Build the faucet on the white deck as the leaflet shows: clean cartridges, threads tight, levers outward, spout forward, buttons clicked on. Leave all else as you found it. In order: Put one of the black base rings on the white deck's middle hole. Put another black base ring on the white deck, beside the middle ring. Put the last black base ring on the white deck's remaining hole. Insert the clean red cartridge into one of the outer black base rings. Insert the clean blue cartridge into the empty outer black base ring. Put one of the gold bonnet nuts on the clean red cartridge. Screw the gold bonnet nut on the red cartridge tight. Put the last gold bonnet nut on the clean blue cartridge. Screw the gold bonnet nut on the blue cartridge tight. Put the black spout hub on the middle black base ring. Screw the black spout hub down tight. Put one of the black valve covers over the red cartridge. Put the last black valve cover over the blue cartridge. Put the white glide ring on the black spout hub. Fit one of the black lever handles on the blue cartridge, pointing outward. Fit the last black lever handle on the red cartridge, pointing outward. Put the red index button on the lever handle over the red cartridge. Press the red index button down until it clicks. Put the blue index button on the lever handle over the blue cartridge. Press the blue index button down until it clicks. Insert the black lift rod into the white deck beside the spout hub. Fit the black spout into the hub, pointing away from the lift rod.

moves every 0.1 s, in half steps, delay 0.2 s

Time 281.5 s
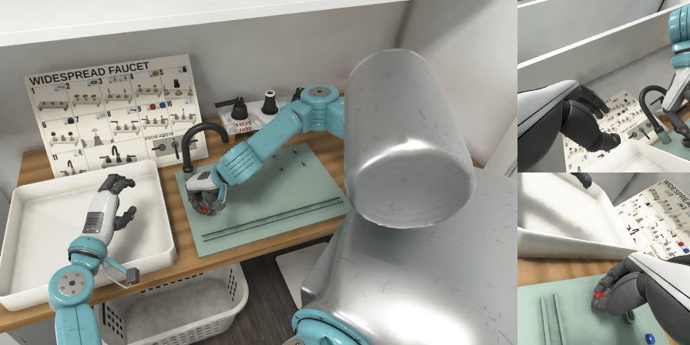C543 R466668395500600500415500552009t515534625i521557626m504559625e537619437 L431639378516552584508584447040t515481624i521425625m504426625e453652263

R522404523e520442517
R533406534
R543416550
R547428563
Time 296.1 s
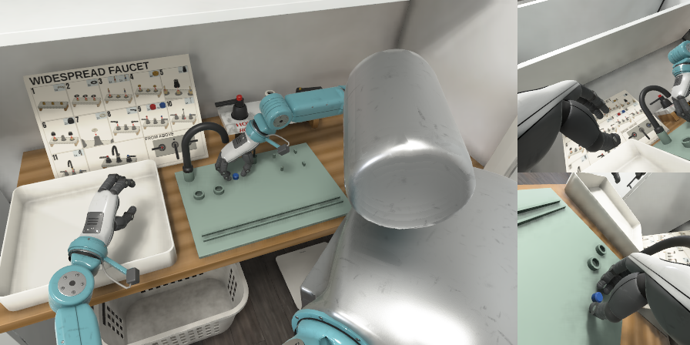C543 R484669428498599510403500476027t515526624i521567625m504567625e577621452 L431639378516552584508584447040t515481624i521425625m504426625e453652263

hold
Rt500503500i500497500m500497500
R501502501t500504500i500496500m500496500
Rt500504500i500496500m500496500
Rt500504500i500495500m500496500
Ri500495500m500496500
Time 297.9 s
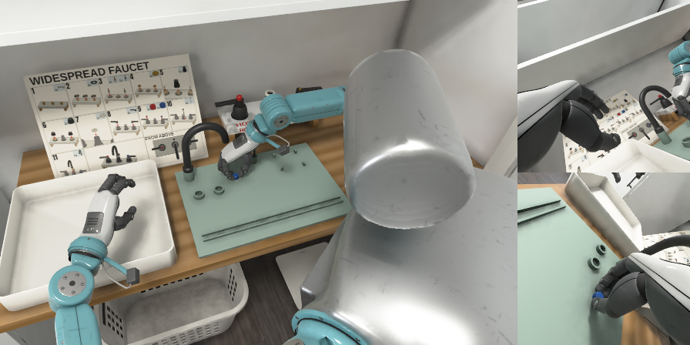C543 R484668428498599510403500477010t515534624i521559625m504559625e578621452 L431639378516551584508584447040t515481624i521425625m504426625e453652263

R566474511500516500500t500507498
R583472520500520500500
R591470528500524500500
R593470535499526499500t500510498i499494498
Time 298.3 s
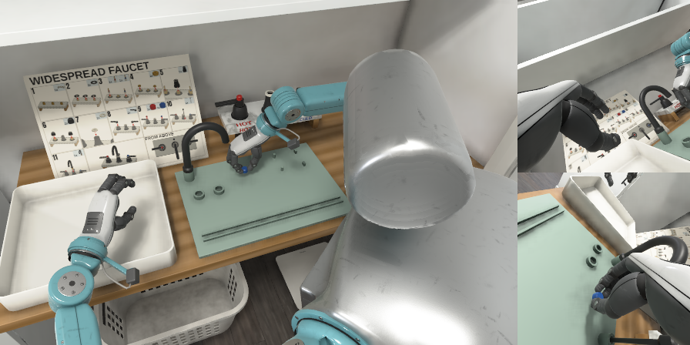C543 R493663429498599510401500484011t515533624i521558625m504558625e586618452 L431639378516551584508584447040t515481624i521425625m504426625e453652263

R590468544500528497500t500511497i499493498m500496499
R587468552500528497500i499492497m500496498
R581466561500528500500
R574468568500528500500t500507498i500495498m501497499
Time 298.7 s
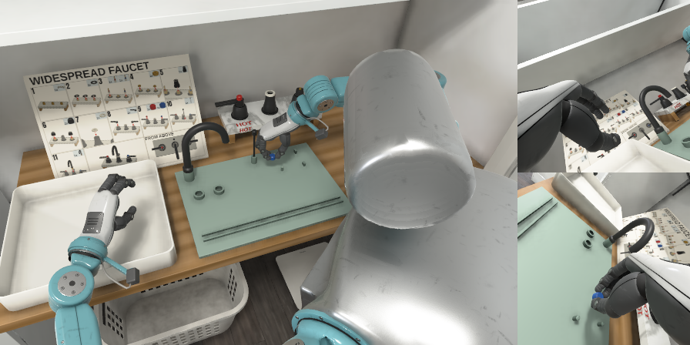C543 R512656437500599510400500502010t515534624i521559625m504559625e606613449 L431639378516551584508584447040t515481624i521425625m504426625e453652263

R564468577500528500500
R555468586499530499500
R545468590500530500500
R535470594501528499500t500509497i500494498m500496498
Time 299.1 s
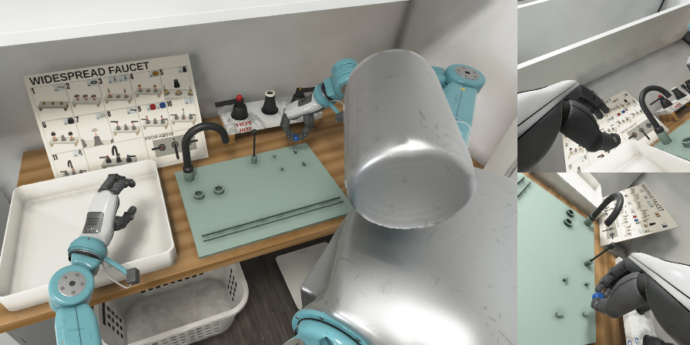C543 R528649451502599510403500523011t515533624i521559625m504559625e623607441 L431638377516551584508584447040t515481624i521425625m504426625e453652263

R525470601501528499500t500510497i499493498
R515474602500528500500t501511497m500495498
R505476603500528500500
R496478602501526499500i500492497
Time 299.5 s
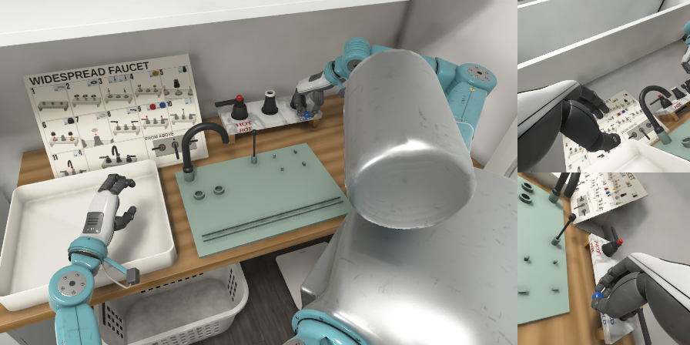C543 R536642471504599509410500543010t515533624i521558625m504559625e625606440 L431638377516551584508584447040t515481624i521425625m504426625e453652263

R487482596501524499500
R483490586501522499500e444504529
R483496569503516500500
R485500548503512500500
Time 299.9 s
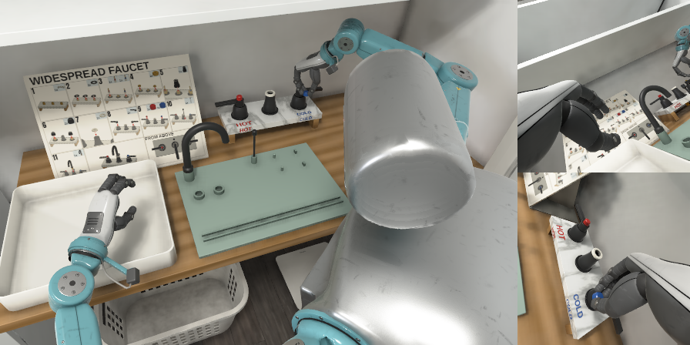C543 R536638489506600508418501557010t515533624i521558625m504558625e616608445 L431639378516552584508584447040t515481624i521425625m504426625e453652263

R491504522
Rt500507498i499496499m500497499
R500498500503500500500
hold
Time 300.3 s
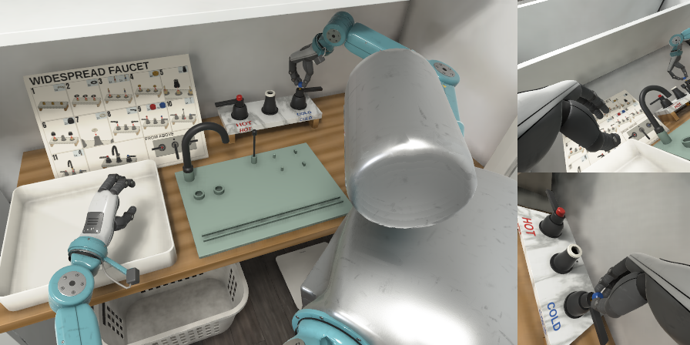C543 R533638502507600507425501566010t515533624i522558625m504558625e608608448 L431639378516552584508584447040t515481624i521425625m504426625e454652263

hold
R500502500501500501500
R500502500504500504500
R501502499504500504500
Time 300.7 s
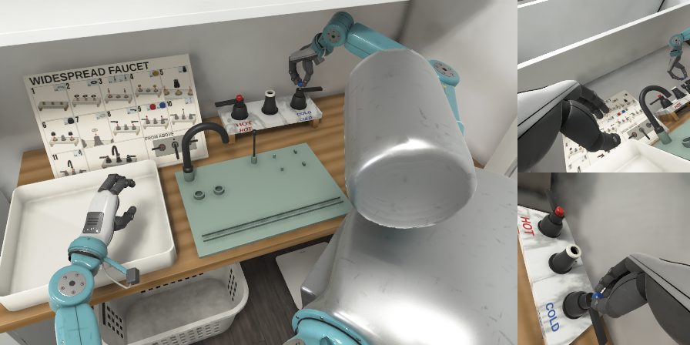C543 R533638503507599508425500566010t515533624i521559625m504558626e609608448 L431639378516552584508584447040t515481624i521425625m504426625e454652263

R500502497504500504500
R500504497504500504500
R500506500
R501510501501500501500
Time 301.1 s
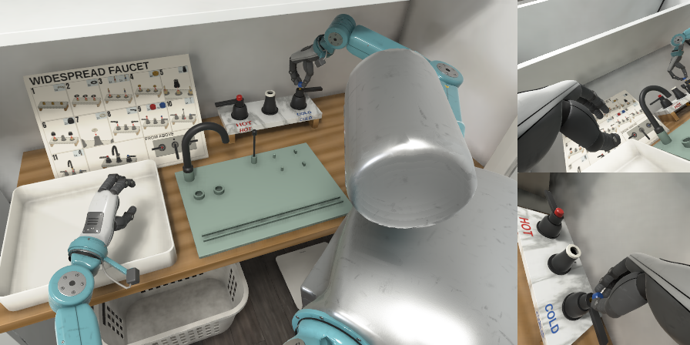C543 R533638502504599511425496566010t515533624i521559625m504558626e611608448 L431639378516551584508584447040t515481624i521425625m504426625e454652263

R500514500
R500510500
hold
R500502500
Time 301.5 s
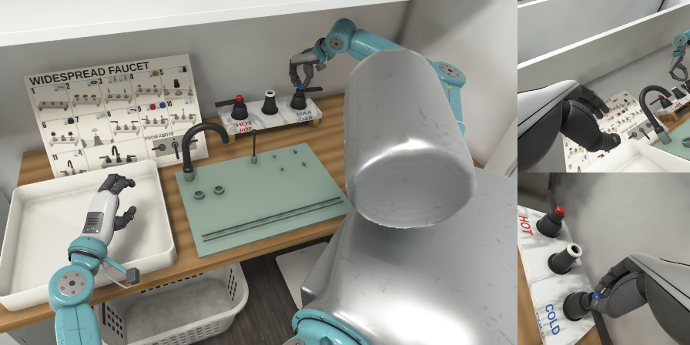C543 R533640502503599512425494566010t515533624i521559625m504558626e612608447 L431639378516551584508584447040t515481624i521425625m504426625e454652263

hold
Rt499506499i500496499m500497499
Rt500502500i500499500m500499500
R500500500500498500500t500499500i500501500m500501500
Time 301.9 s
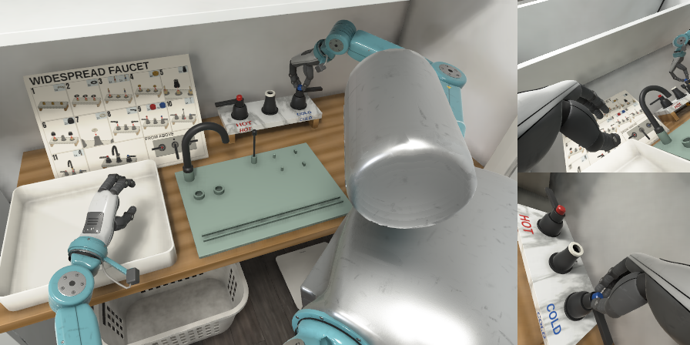C543 R533640502503599512425494566010t515533624i521559625m504558626e612608447 L431639378516551584508584447040t515481624i521425625m504426625e454652263

Ri500502500m500501500
R500498500499500501500t500498500i500502500m500502500
R500492503493502501500t500498500i500503500m500503500
R501486504486502503500t500495500i500505500m500506500
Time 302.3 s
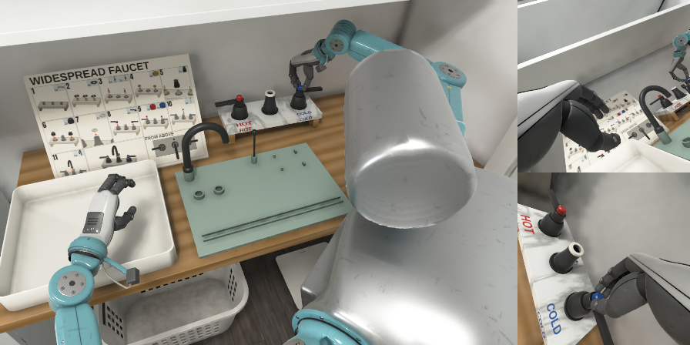C543 R533640502503599512425494566013t515532625i521560626m504560626e613608447 L431639378516551584508584447040t515481624i521425625m504426625e454652263

R501484504483500503500t501497500
R503486503484498504500
R500492500
hold
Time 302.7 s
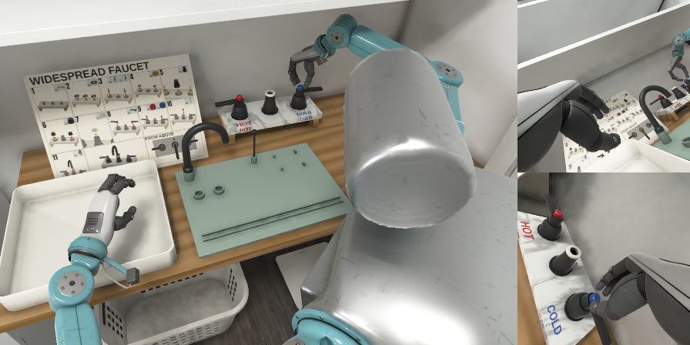C543 R533638503501600504425498567022t515528625i521565626m504565626e610608448 L431639378516551584508584447040t515481624i521425625m504426625e454652263

hold
hold
Rt500506500i500494500m501494499
hold
Rt500506500i500494500m500494500
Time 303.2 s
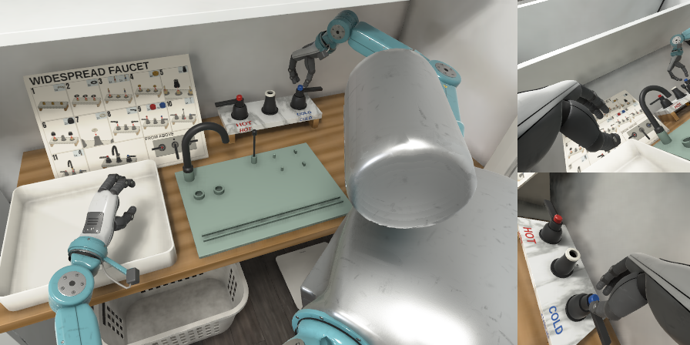C543 R533637502500600500425500566023t515528624i521565626m503566626e609608448 L431639378516551584508584447040t515481624i521425625m504426625e454652263

Rt500505500i500493500m500495500
Rt500505500i500494500m500495500
Rt500505500i500493500m500494500
Rt500505500i500495499m500495500
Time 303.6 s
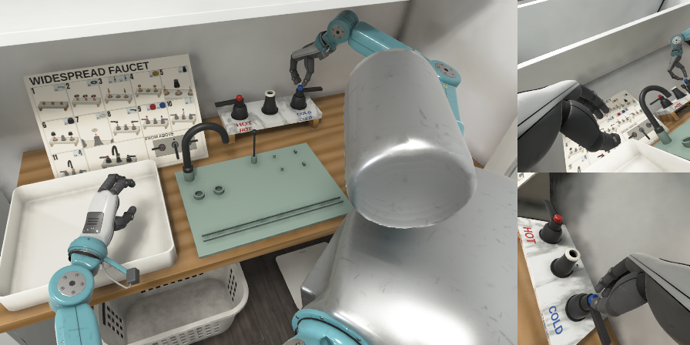C543 R533637503500600500425500566009t515535625i521558626m504559626e609608448 L431639378516551584508584447040t515481624i521425625m504426625e454652263

Rt500505500m500495500
R500502500t500503499i500496499m500499499
R500506500t500509497i499493498m500497499
R501512499t501515494i498488496m500495498
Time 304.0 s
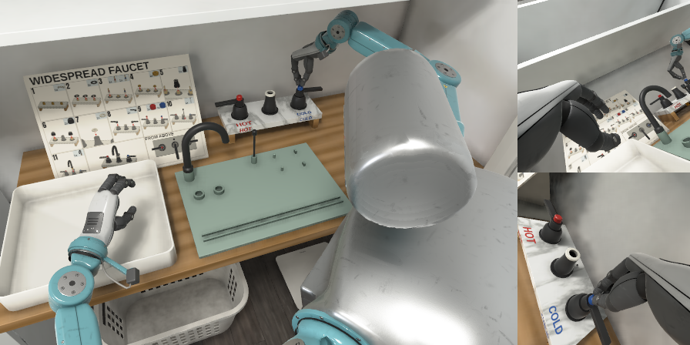C543 R533637503500600500425500566000t515540625i521552626m504552626e609608448 L431639378516551584508584447040t515481624i521425625m504426625e454652263

R501516499t501508497i499494497m500498499
R500518500t501503499i500497499m500501500
R500524500t501505498i500493497m500501500
R501528501
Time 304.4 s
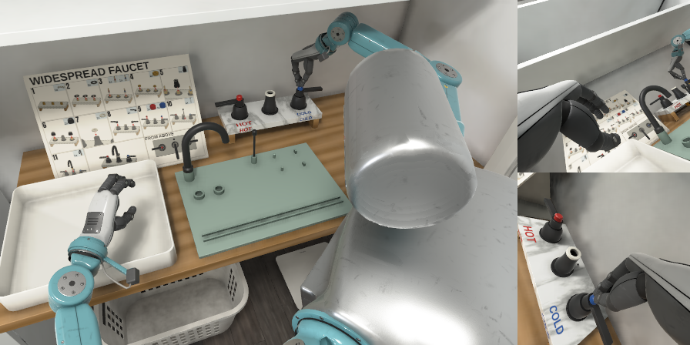C543 R533638502499600501425499566000t514542624i521551626m504549624e610608448 L431638377516551584508584447040t515481624i521425625m504426625e454652263

R501532501m500500501
R501534501
Rt502507498
R501524501
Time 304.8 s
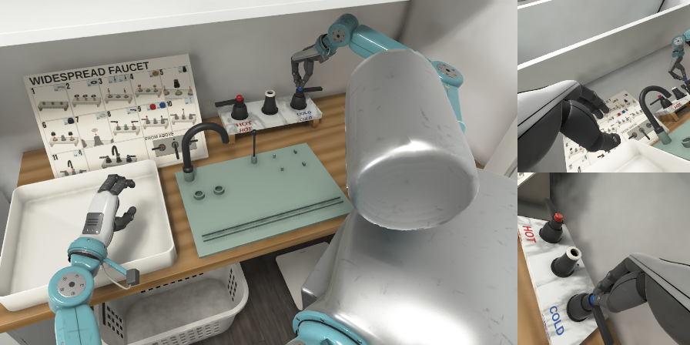C543 R533639502499600501425498566000t514541624i522551625m504548623e610608448 L431638377516551584508584447040t515481624i521425625m504426625e454652263

R501512501
R501500501
R501490501
R503482500
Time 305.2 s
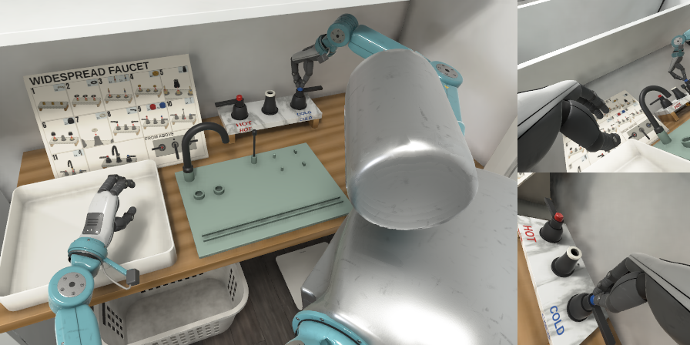C543 R533639502500600501425499566000t514541624i522551626m504548623e610609448 L431639377516551584508584447040t515481624i521425625m504426625e454652263

R501480499i499496498
R500486500t501507498i499495498
Rt502508497i499494498m500499499
Rt502509497
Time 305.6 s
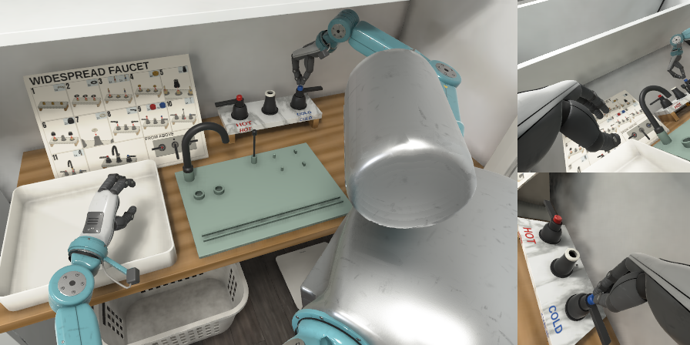C543 R534636502500600500425500566000t514542624i521550625m504549624e609608448 L431638378516551584508584447040t515481624i521425625m504426625e453652263

Rt502510497i499492497m500498499
Rt502511496
R493500490t502508497i499494497m500500499
R481500471500496500500t501498499i500503499m500506500
R465498447500490500500t501487501i501513501m500512501
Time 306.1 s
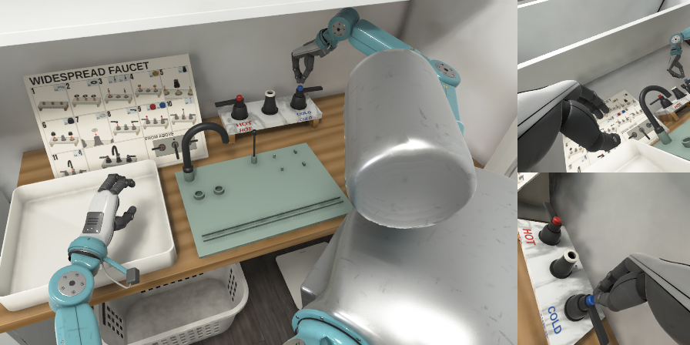C543 R534635502500600500425500566000t514543624i521550626m504550624e609608448 L431638378516551584508584447040t515481624i521425625m504426625e454652263

R452496424500486500500t500484501i501515500m500513501
R443496410500484500500t500487501i500512500m500511501
R439496406497484500500
R438498404497484500500t501498500i499502500e473496509
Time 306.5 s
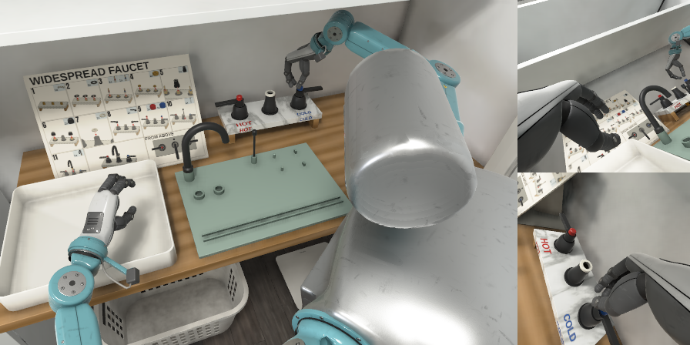C543 R527635492500600501421500561013t515533624i522561626m504560625e609608448 L431639378516552584508584447040t515481624i521425625m504426625e454652263

R437498403500484500500
R438498401500482500500
R438498401499482501500
R439502406499484501500
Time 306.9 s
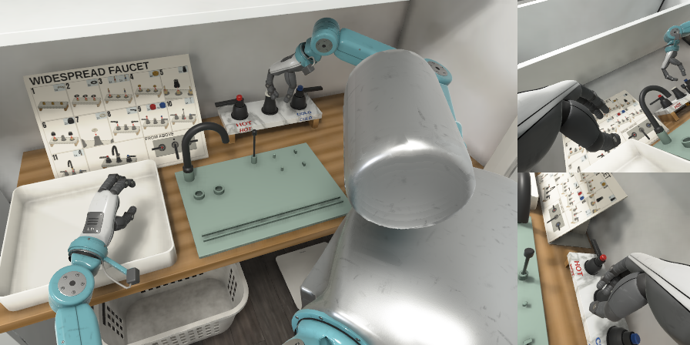C543 R514634472500600500414500552025t515527624i521567625m504566625e603608450 L431639378516551584508584447040t515481624i521425625m504426625e453652263

R443504413500486500500
R453508426499486499500e450498506
R467512449499490499500
R482510470499494501500
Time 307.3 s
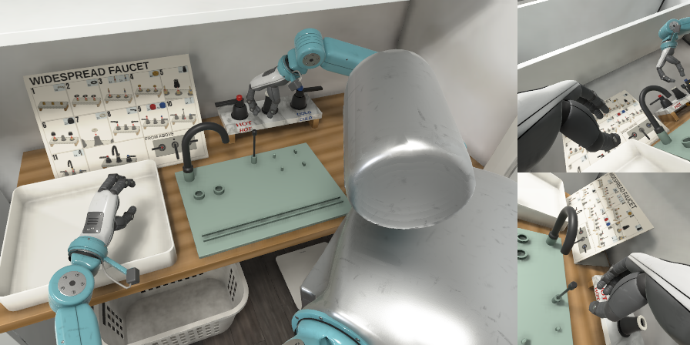C543 R501634452500600500409500541025t515527624i521567625m504566625e592609452 L431638378516552584508584447040t515481624i521425625m504426625e453652263

R493508487
hold
hold
hold
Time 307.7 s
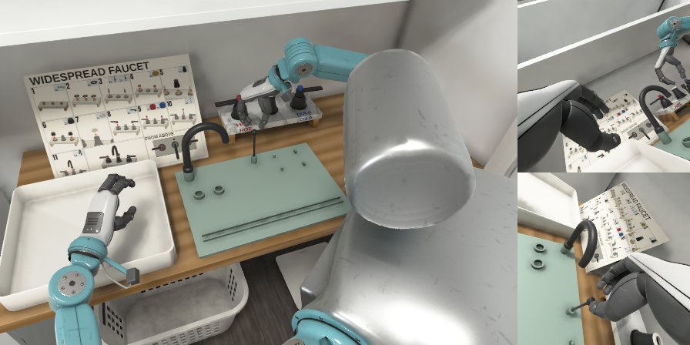C543 R497636445500600500407500537025t515527624i521567625m504566625e587609453 L431639378516552584508584447040t515481624i521425625m504426625e453652263

R500516503
R500532503
R501538501
R501530501
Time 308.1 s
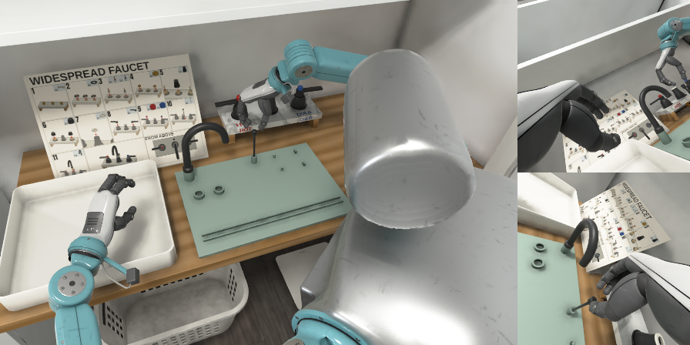C543 R497639445500600500407500537025t515527624i521567625m504566625e588609453 L431639377516551584508584447040t515481624i521425625m504426625e453652263

R500518500
hold
hold
hold
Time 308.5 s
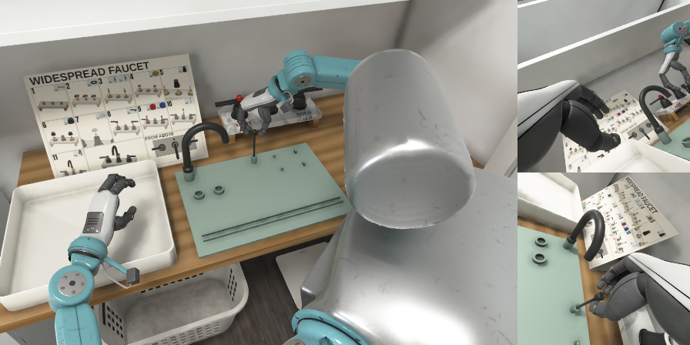C543 R497644445500600500407500537025t515527624i521567625m504566625e589612453 L431639378516551584508584447040t515481624i521425625m504426625e453652263

Rt500505500i500495500m500495500
hold
Rt500505500i500495500m500495500
Rt500504500i500495500m500495500
Rt500504500i500495500m500495500
Rt500504500i500495500m500495500
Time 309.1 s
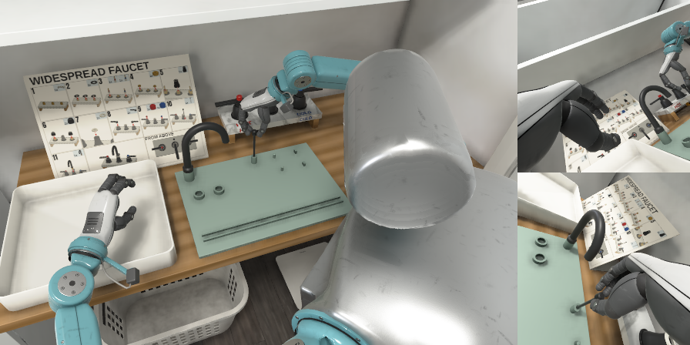C543 R497644445500600500407500537015t515532624i521562625m504562625e589612453 L431639378516551584508584447040t515481624i521425625m504426625e453652263

Rt500504500i500495500m500494500
Rt500501500i500499500m500499500
Rt500506498i500497499m501499499
Rt501512496i499494497m501498498
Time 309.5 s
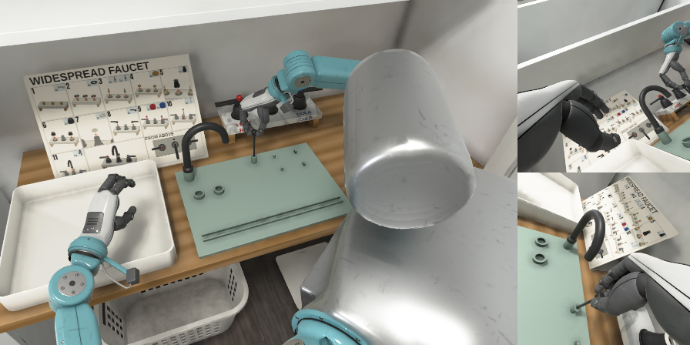C543 R497644445500600500407500537008t516534625i521557626m504556626e589612453 L431639378516551584508584447040t515481624i521425625m504426625e453652263

Rt501514495i499492496m500496497
Rt501512496m500495497
R500490500t500510497i500493498
R500472500t500508498i500494499m500495499
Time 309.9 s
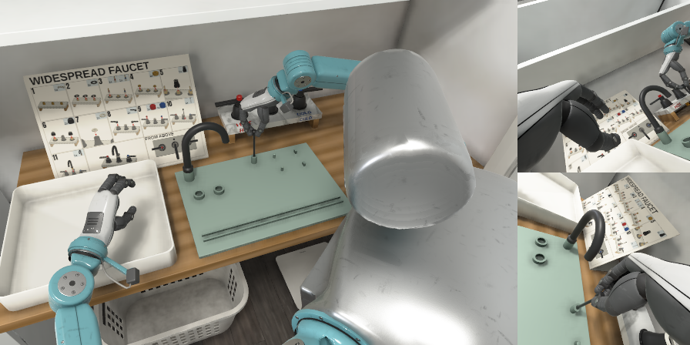C543 R497644445500600500407500537005t516536624i521556625m504557625e589612453 L431639378516552584508584447040t515481624i521425625m504426625e453652263

R503460509
R505462523
R511466545t500509497m501496498
R514470567
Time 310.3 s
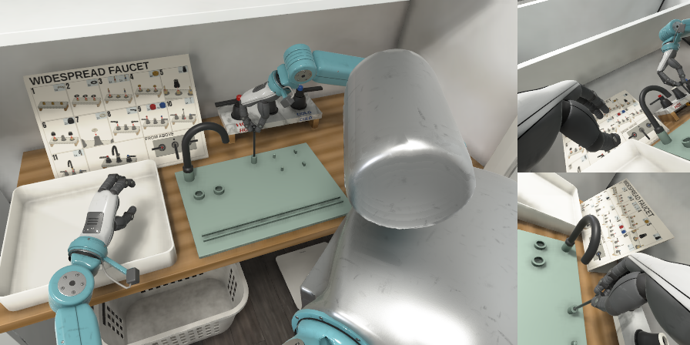C543 R497639445500600500407500537005t516536624i521555625m503556626e588610453 L431639378516551584508584447040t515481624i521425625m504426625e453652263

R519470580
R518470585t500510497i499494498m500495498
R514474584t500512496i499493497
R504482582t501513496m500494497
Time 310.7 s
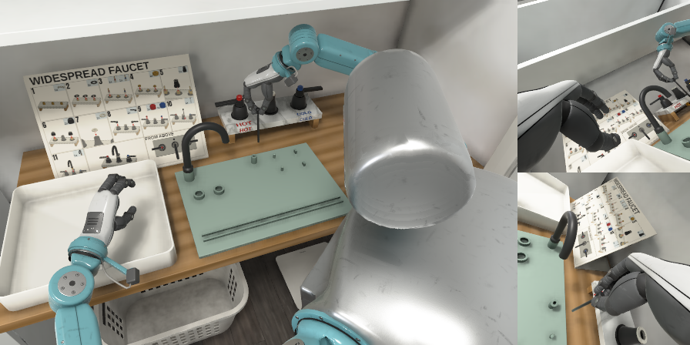C543 R499633456500600499407500537005t516536624i521555626m504556626e591609452 L431639378516551584508584447040t515481624i521425625m504426625e453652263

R494492578m501494497e477488502
R487498576
R486498572
R485500568
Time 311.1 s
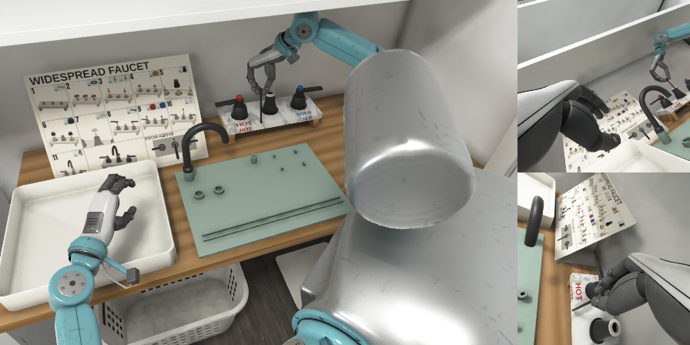C543 R501629475500600499407500537005t516536624i521555625m503556626e589607453 L431639378516552584508584447040t515481624i521425625m504426625e453652263

R485500565
R488500562
R496500557
R509500550
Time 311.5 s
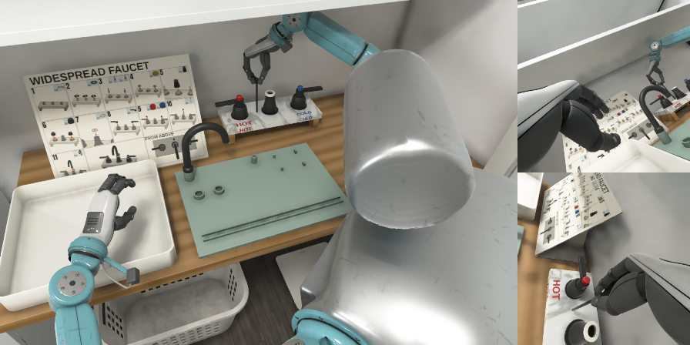C543 R498628490500600499407500536005t516536624i521555625m504556626e580606453 L431639378516552584508584447040t515481624i521425625m504426625e453652263

R521502541
R529502533
R532502527
R532502522
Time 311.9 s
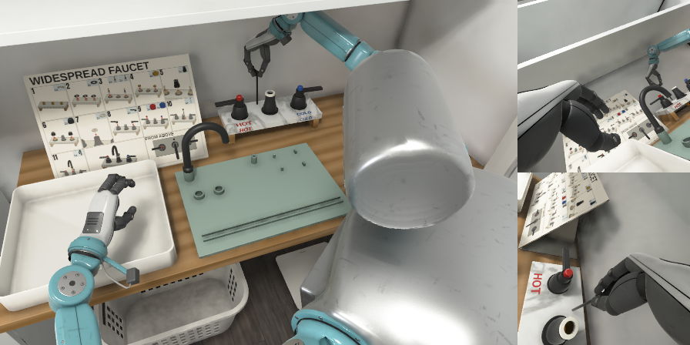C543 R499629501500600499407500537005t516536624i521555625m504556626e575605452 L431639378516552584508584447040t515481624i521425625m504426625e453652263

R524502513
hold
R503500500
hold
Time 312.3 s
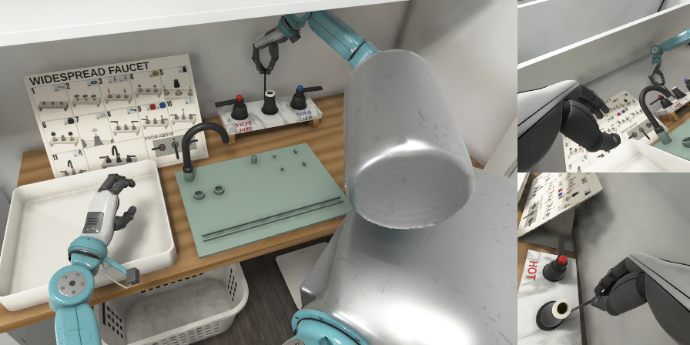C543 R505629505500600500407500537005t516536624i521555625m504556626e577605453 L431639378516551584508584447040t515481624i521425625m504426625e453652263

hold
R500502500501500501500
R500502497503500503500
R500506497503500503500
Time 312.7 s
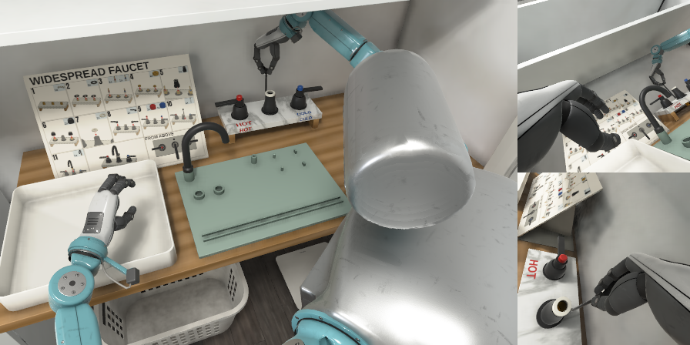C543 R506629505500600500407500537005t516536624i521555625m504556626e577605453 L431639378516551584508584447040t515481624i521425625m504426625e453652263

R501510499
R501512499501500501500
R500510500
R500508500
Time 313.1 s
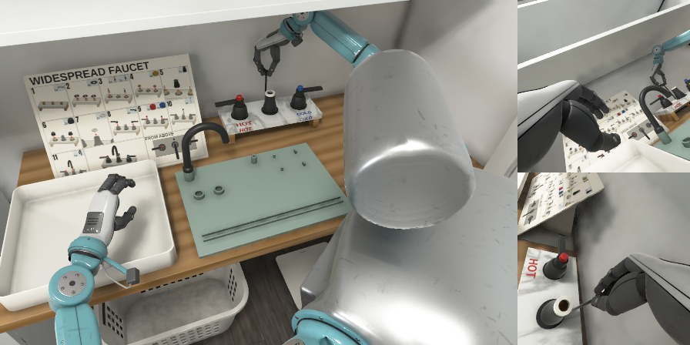C543 R506631505498600501407498537005t516536624i521555625m504556626e580606453 L431639378516551584508584447040t515481624i521425625m504426625e453652263

hold
R500500500
hold
R500500500
